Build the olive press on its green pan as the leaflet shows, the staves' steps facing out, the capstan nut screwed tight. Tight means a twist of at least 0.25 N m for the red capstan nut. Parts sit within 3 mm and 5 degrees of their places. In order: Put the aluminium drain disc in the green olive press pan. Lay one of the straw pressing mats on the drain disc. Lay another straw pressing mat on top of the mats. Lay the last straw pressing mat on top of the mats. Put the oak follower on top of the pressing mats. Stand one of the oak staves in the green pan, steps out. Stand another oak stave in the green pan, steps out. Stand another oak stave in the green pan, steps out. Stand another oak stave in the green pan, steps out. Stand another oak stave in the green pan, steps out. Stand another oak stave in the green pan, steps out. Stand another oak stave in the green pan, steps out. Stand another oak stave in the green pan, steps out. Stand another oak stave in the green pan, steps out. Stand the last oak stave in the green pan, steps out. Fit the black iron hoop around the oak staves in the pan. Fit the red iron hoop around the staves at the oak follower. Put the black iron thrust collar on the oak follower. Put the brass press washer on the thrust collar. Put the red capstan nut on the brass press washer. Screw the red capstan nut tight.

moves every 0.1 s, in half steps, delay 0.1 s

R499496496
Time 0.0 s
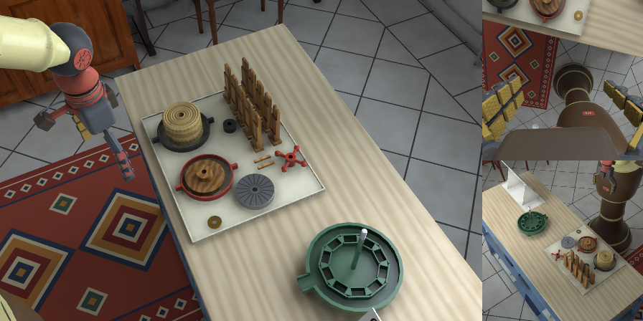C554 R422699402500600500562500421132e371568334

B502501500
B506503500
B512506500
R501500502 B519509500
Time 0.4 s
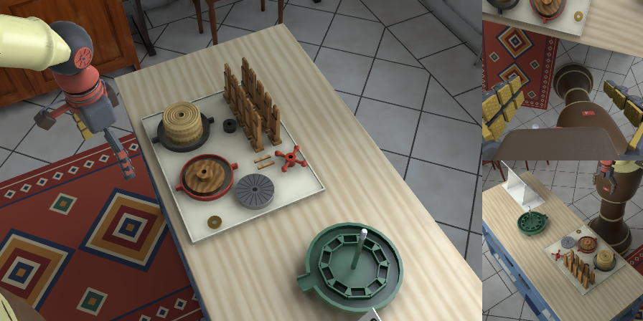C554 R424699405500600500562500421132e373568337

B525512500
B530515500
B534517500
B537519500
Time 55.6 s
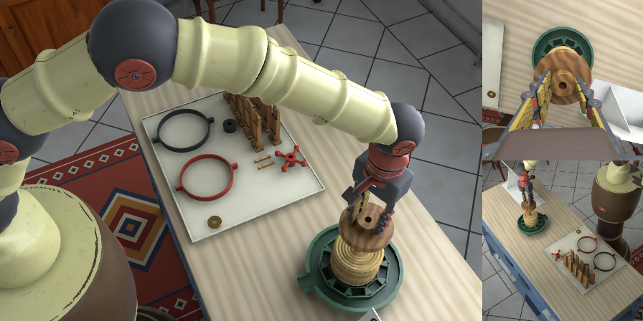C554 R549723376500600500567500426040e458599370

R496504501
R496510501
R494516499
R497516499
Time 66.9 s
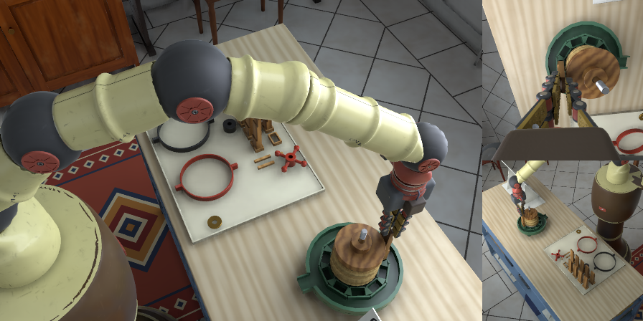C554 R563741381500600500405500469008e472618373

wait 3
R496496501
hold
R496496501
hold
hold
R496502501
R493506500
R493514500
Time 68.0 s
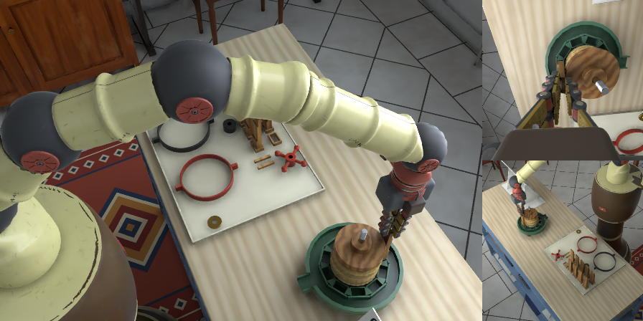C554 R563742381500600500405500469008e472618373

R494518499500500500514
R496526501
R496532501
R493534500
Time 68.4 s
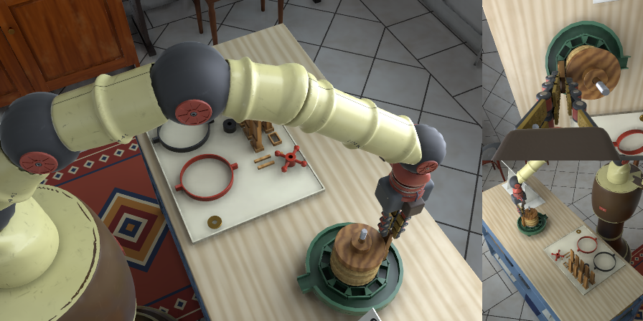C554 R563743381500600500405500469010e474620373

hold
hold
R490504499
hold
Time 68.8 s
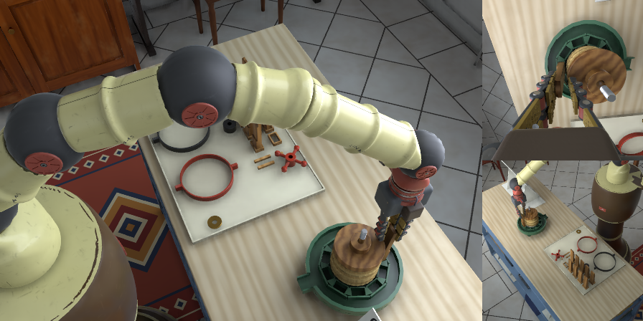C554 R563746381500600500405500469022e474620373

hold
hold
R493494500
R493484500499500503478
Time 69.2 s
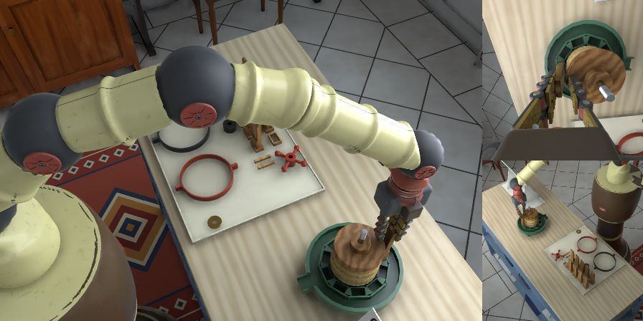C554 R563745381500600500405500469022e473620373

R496476501
R498474501
R496482501
hold
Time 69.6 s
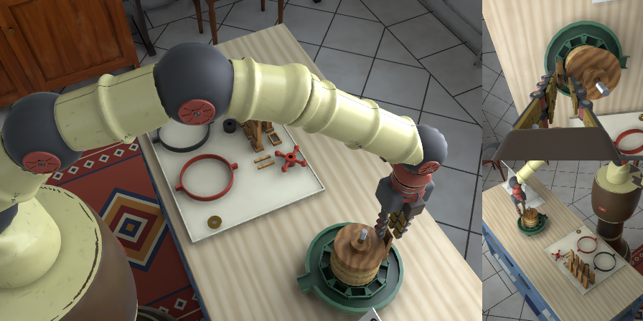C554 R563742381499600500405499469017e473618373

hold
hold
hold
hold
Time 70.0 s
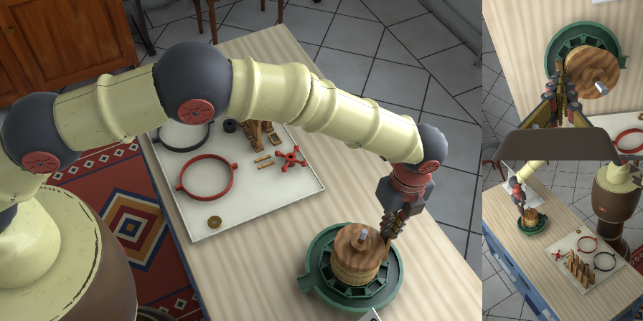C554 R563742381499600500405499469000e473618373

hold
hold
R496498501
R496496501
R493484504
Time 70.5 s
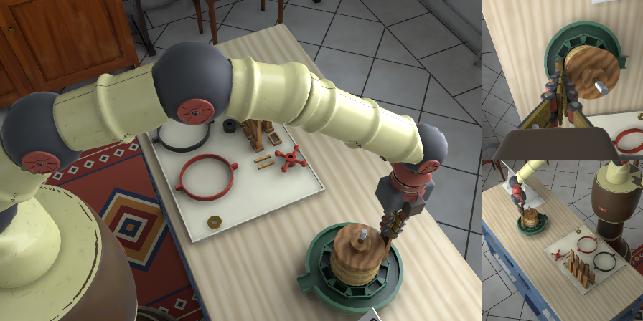C554 R563742381499600500405499469000e473618373

R489468512499500498522
R471462536
R452468561
R436482581500498500500
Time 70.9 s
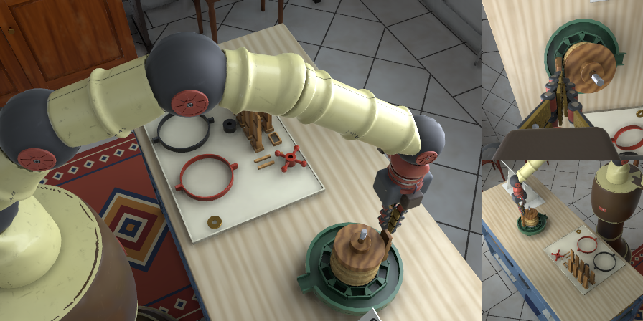C554 R559737386500600500405500469000e468612377

R431490592
R431498594500496500500
R431502594
R430504593501498502500
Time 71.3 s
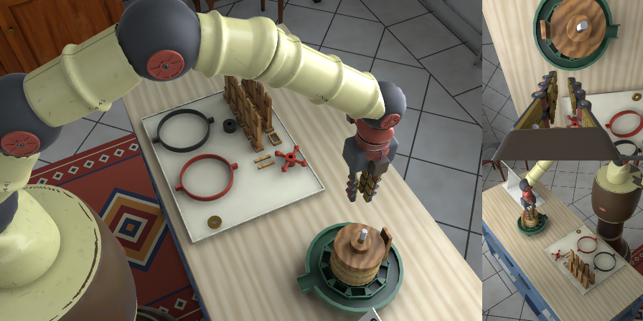C554 R546735404500600499406500467022e460605386

R430504593501498502500
R430504593
R430504593500496500500
R430504593
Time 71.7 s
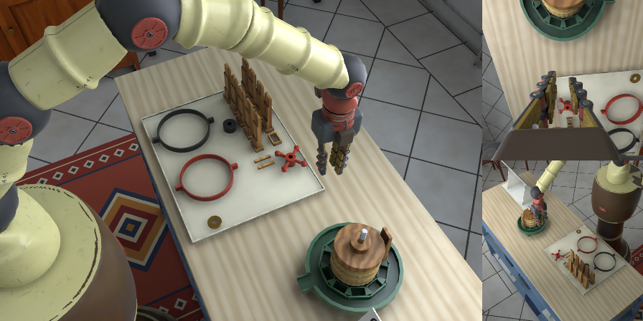C554 R532737424500600499406500465022e453602396

R431502594
R430504593503498501500
R430506593503496501500
R430504593
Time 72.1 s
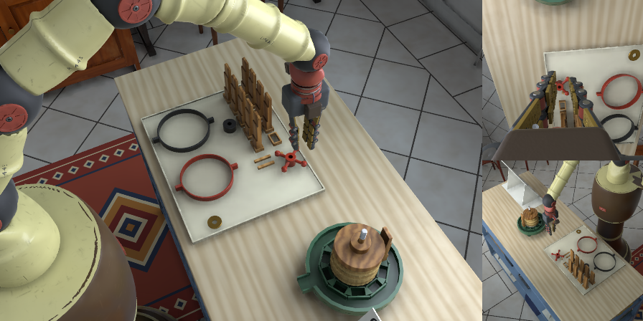C554 R516738445500600500407500463022e447601405

R430504593500498500500
R430506593500496500500
R431508592
R437514583
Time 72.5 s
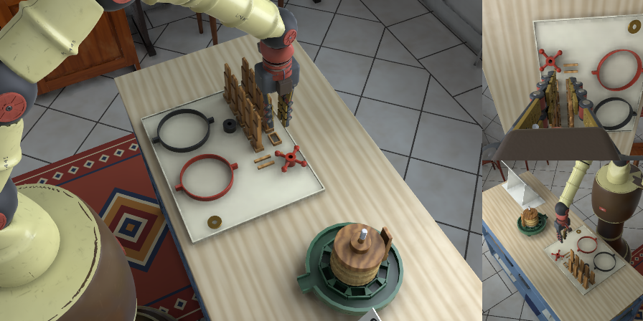C554 R502740465501600499408500461022e440602416

R447518569
R465522545
R483522521
R494516506
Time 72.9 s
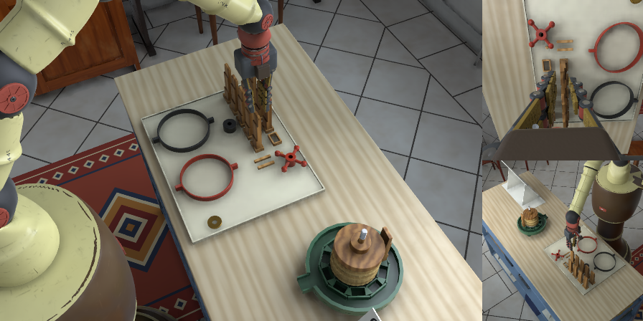C554 R495744475501600499408500461022e438605422

hold
hold
R496498501500498500500
R496498501
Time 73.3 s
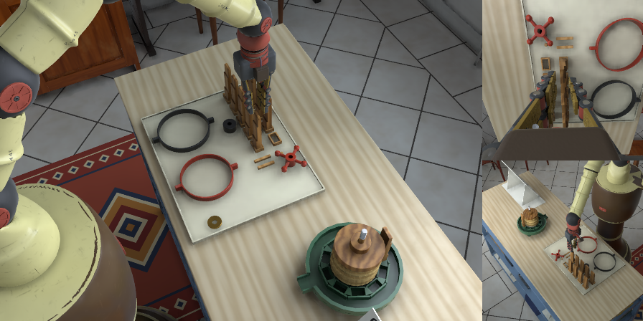C554 R495745475500600500408500461022e438606422

hold
hold
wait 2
R499500498
hold
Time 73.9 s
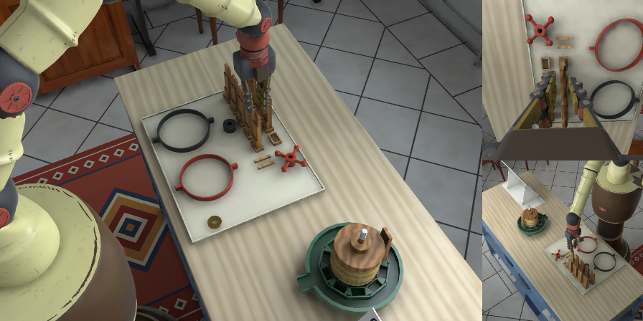C554 R495745475500600500408500460022e438606422

hold
hold
R497508502
R499520503
R499532503
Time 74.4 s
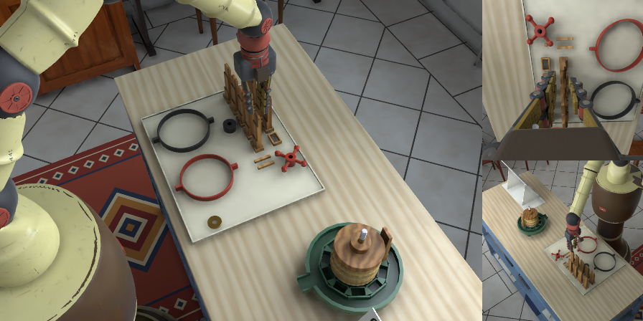C554 R495747475500600499408500460022e439608423

R499534503502502499478
R498530501
R496520498
R497508499
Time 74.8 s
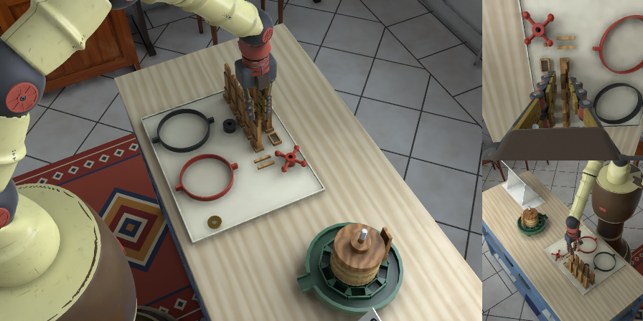C554 R495753475500600500408500461020e441611425

hold
hold
hold
hold
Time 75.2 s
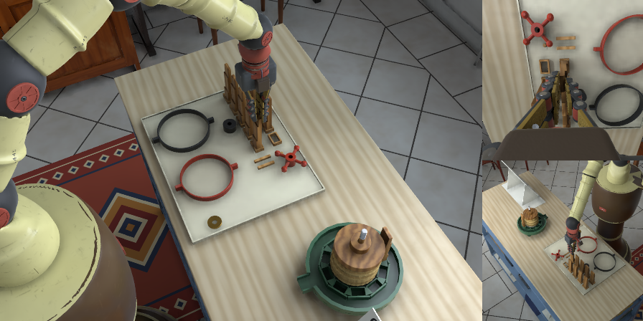C554 R495754475500600500408500461008e441611425

R496484501
R499468498500498500500
R516454484500494500500
R536450464500488500500
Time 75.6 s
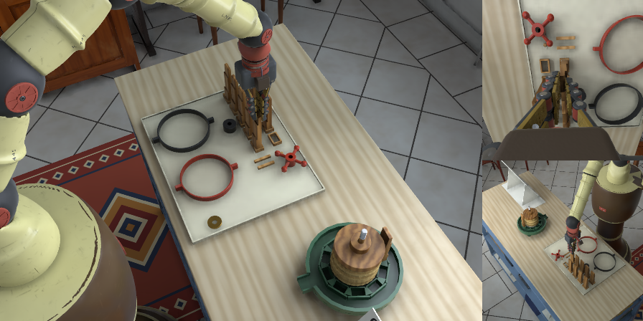C554 R496750475500600500408501460008e440608423

R562454442500470500500
R583458426498454501500
R590466416498444501500
R592470415499440498500
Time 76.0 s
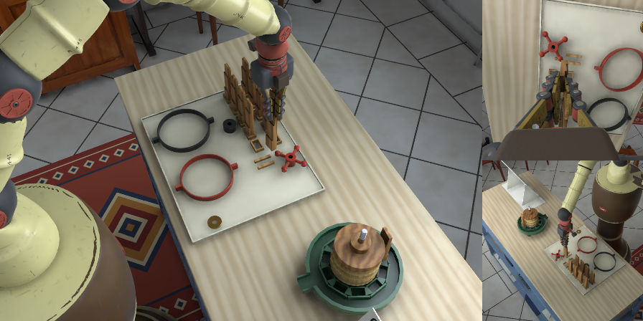C554 R510741462500600500421500439008e446605413

R591474413499438498500
R592472415499438498500
R594474413499438498500
R593476412499438498500
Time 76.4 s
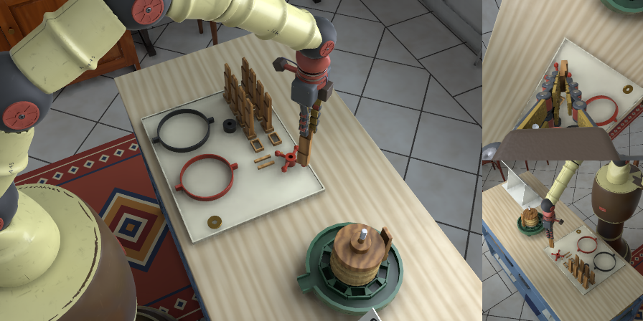C554 R532735442500600500460500409008e455607403

R593476412499440498500
R594474413499440498500
R594474413499438498500
R593474412499438498500
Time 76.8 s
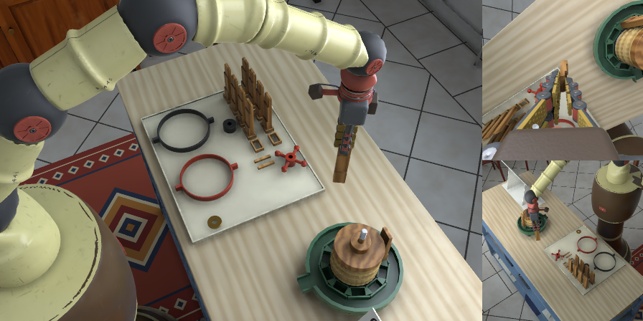C554 R550731425499600500497500400008e464613394

R589474410499438498500
R585474407499440498500
R583474404501440497500
R575474400501440497500
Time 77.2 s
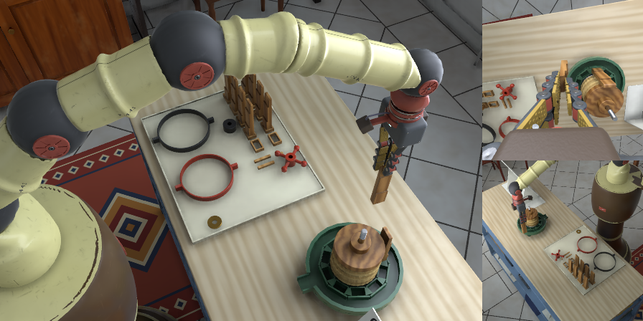C554 R569727406499600500539500408008e474622384

R555476398499442498500
R533478401499446498500
R493484413499452498500
R458492427499456498500
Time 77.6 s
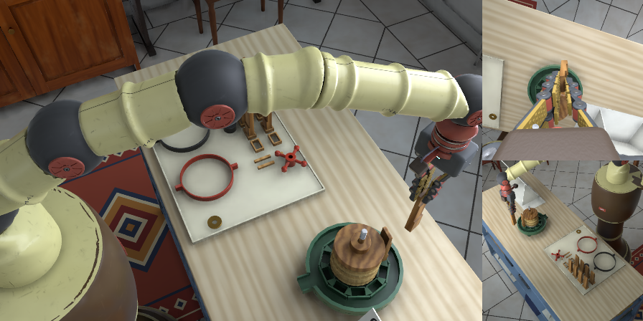C554 R580723385499600500572501431008e477625374

R431508440499456498500
R423526450498456501500
R438550462499462503500
R460562476499470503500
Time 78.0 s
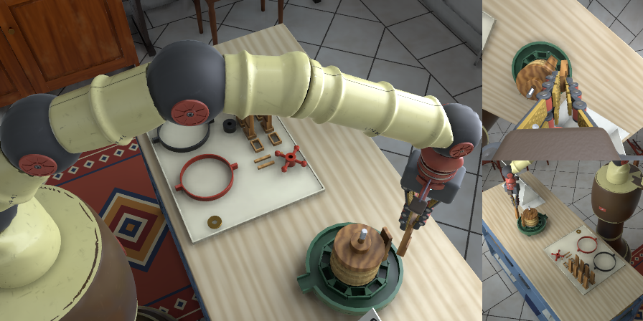C554 R567726373500600500590500457008e470614369

R481560489498480501500
R489546495500490500500
R492530498500496500500
R492524498
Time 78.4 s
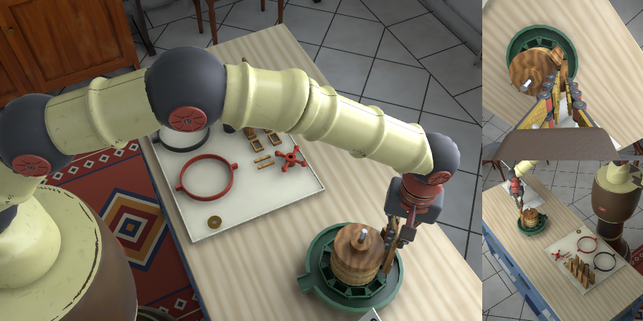C554 R564738371499600500595501469008e472617368

hold
R496504501
R498496501
hold
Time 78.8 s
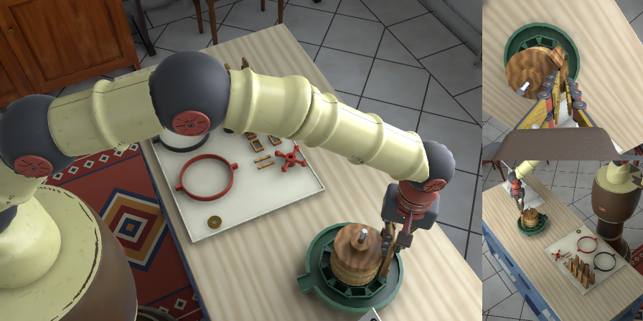C554 R563741371499600500595501469008e472618368

hold
hold
Re511504495
R496496501
hold
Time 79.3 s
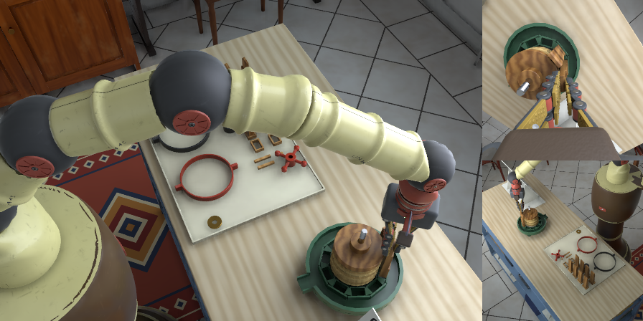C554 R564741371499600500595501469008e472617368

R496496501
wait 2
R497502499
R497510499502498499500
R497516499
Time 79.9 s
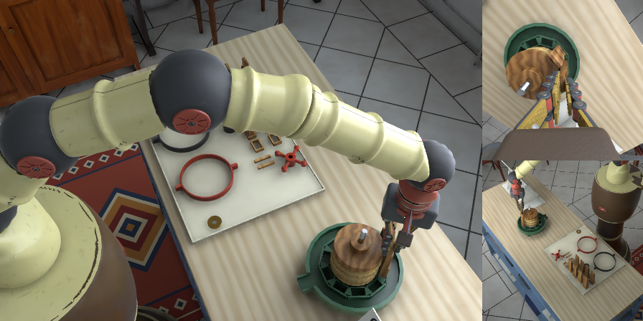C554 R564742371499600500595501469008e473618368

R496518501502500499514
R496518501
R496516501
R496510501
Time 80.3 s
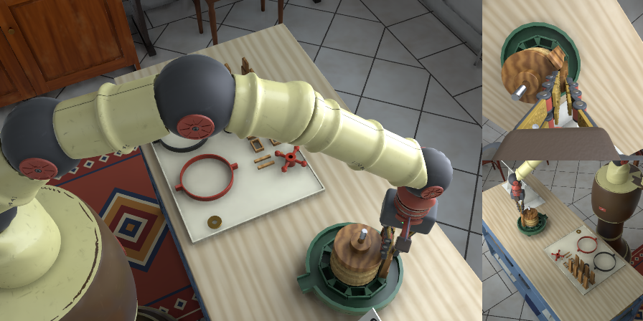C554 R563746370499600501595501469008e474620368

hold
hold
hold
hold
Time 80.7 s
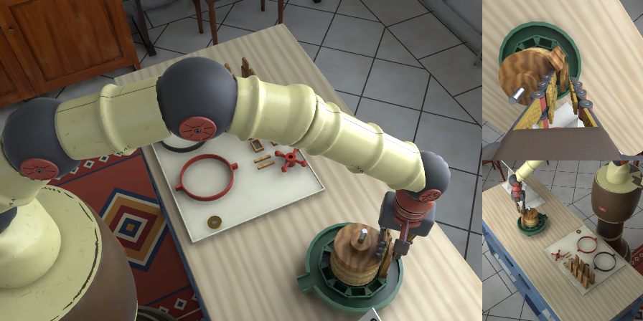C554 R563747371499600501595501469022e474620368

R498496501
hold
hold
hold
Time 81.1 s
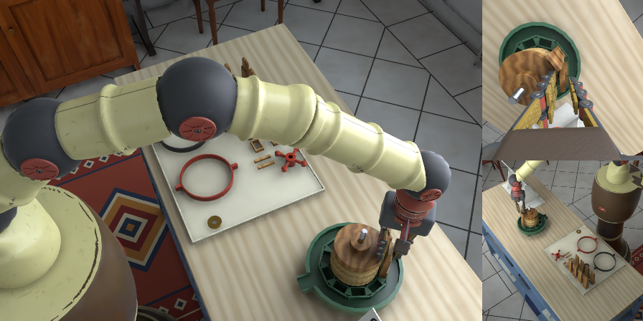C554 R564746371499600501595501469022e474620368

R496478501
R497458502
R503446519499498498500
R509454542500496500500
R518468574500490500500
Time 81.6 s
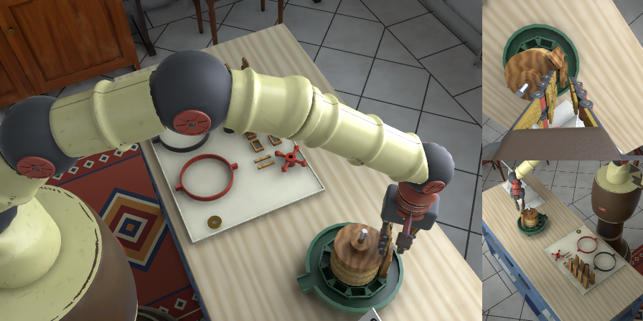C554 R565738374500600501596500471022e472617370

R522484598500486500500
R506498616498482501500
R479502624500480500500
R455500626502480499500
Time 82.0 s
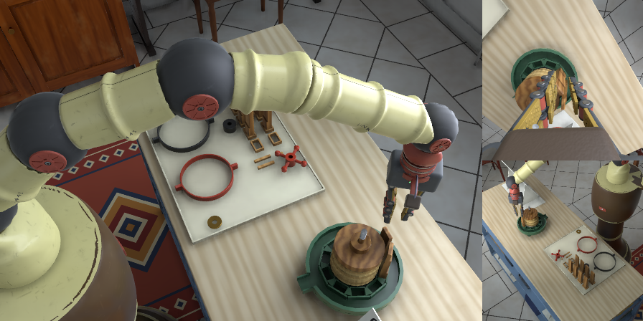C554 R566737397499600500598501482022e473620381

R439496625501480497500
R427500621500478500500
R424502620500478500500
R422504617500478500500
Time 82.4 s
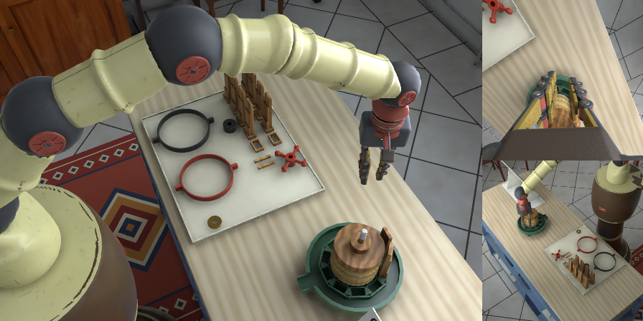C554 R555737419500600499600500496022e466615394

R418504615500478500500
R416502612501478502500
R416502612503480501500
R413502611503480501500
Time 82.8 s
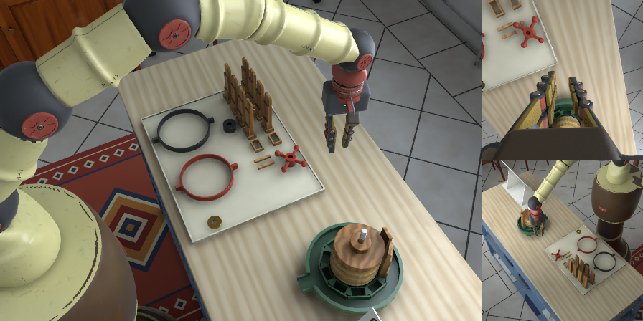C554 R538738443500600499599500511022e457612406

R414502613500478500500
R414502613500478500500
R414504613501478502500
R415504610501478502500
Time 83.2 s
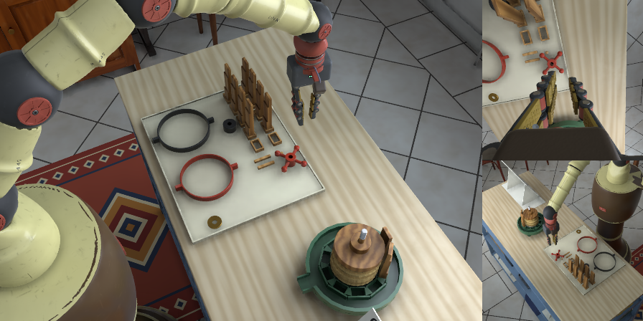C554 R519739470501600499596500528022e449611419

R420506607501480502500
R430510593502484499500
R442516572502490499500
R464522543
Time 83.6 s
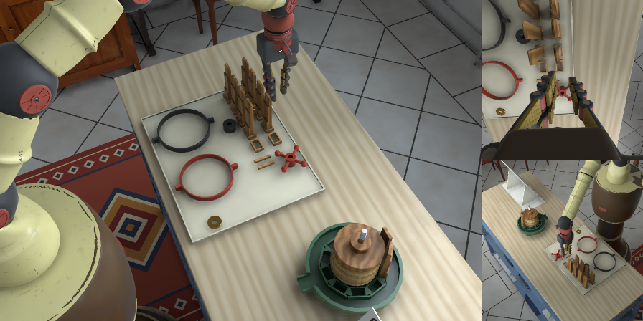C554 R506741487501600499592499539022e442614429

R483522521
R494516506501500502500
hold
hold
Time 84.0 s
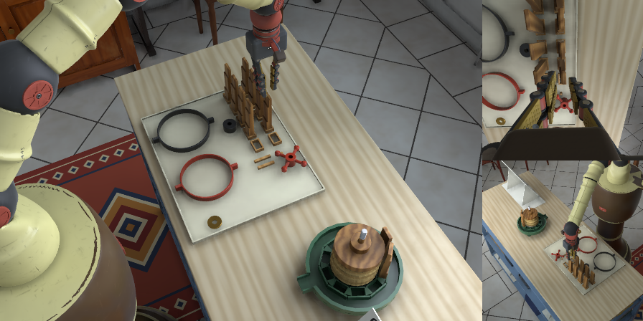C554 R503745492500600499592500540022e442617431

hold
R497508499
R497522499
R500534500
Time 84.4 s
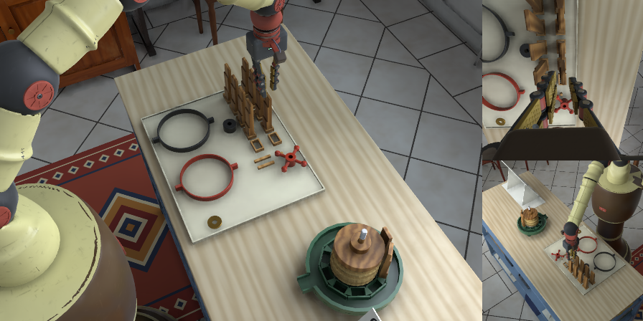C554 R503746492500600500592500540022e442618431

R501534502500502500478
R498528501
R497518499502500499500
R497508499
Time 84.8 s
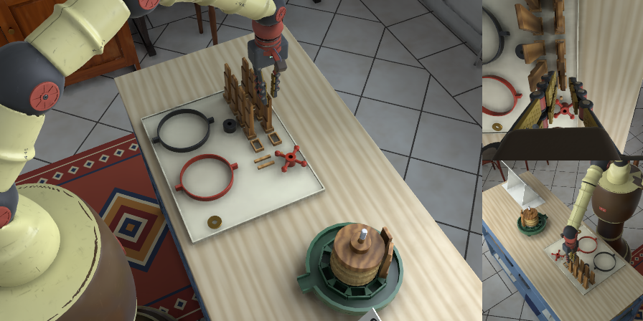C554 R503753492500600499592500539021e444622433

hold
hold
hold
hold
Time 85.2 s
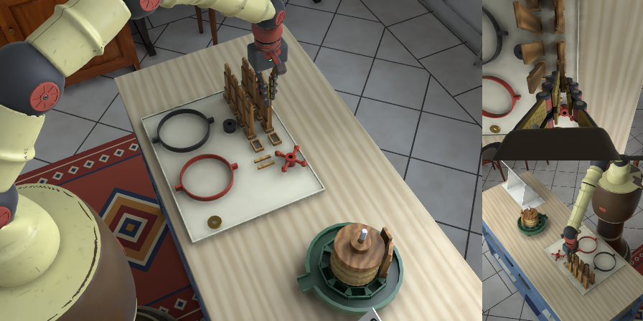C554 R503754492500600500592500539008e444622433

hold
R496482501
R498466497500502500500
R511454476500512500500
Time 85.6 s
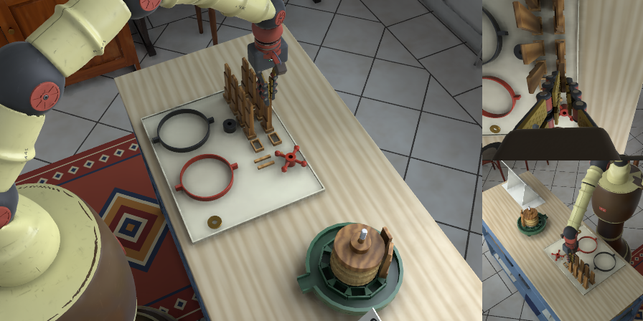C554 R503751492500600500592499539008e443620432

R525456447500526500500
R539464421500548500500
R547472408498568501500
R550480402498576501500
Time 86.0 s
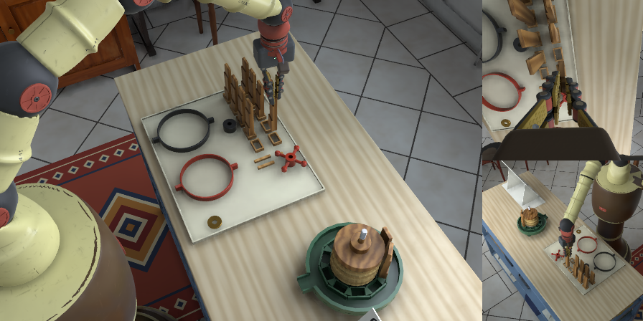C554 R511744477500600501600500508008e446613423

R550484402497578499500
R549488400499578498500
R549488400499578498500
R550488399500578500500
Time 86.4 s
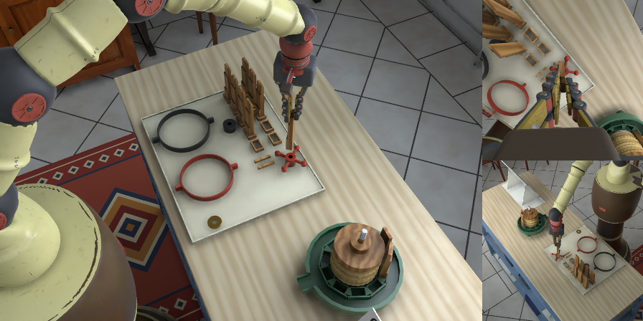C554 R521741459501600500592500460008e450609411

R552488401498578501500
R552488401498576501500
R552488401499576498500
R552488401499578498500
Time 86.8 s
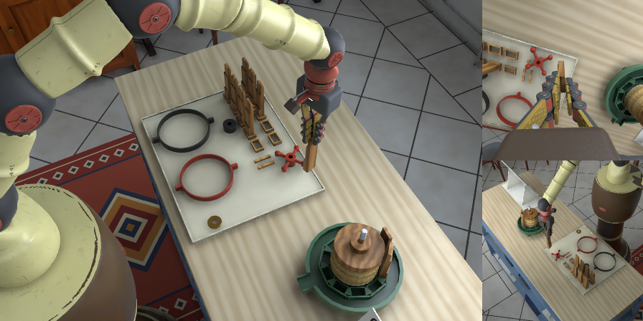C554 R532740438500600500556500417008e456608400

R550488402499578498500
R550488402497578499500
R550490399497576499500
R550490399499576498500
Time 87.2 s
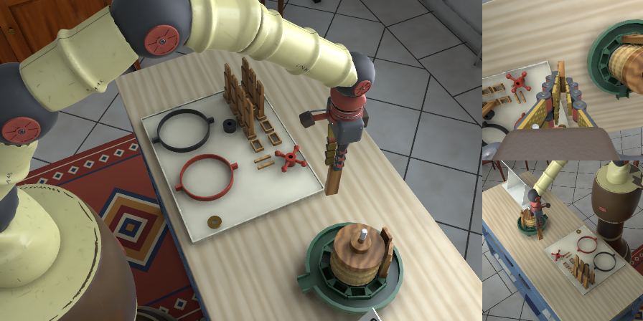C554 R543738417500600500503500400008e461608390

R548490403500576500500
R542492412500568500500
R538496424499556498500
R529502442499538498500
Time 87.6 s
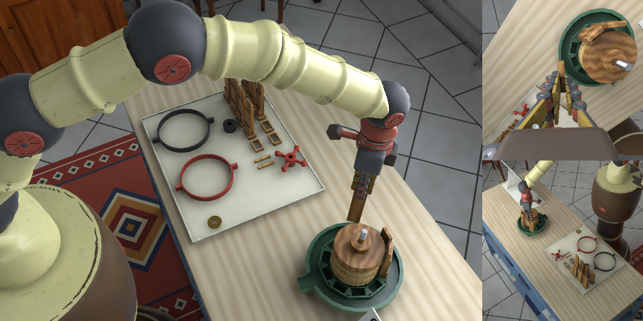C554 R554736396500600500450500413008e466611380

R520506458499522498500
R509514474
R504518488
R499512496
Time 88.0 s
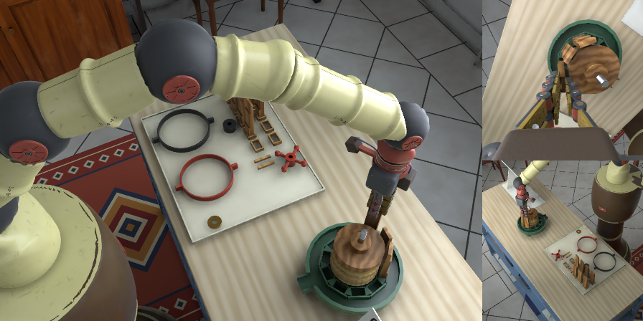C554 R558739390500600500442500419008e468614377

R499502498
hold
hold
R497498499
R497500499500502500500
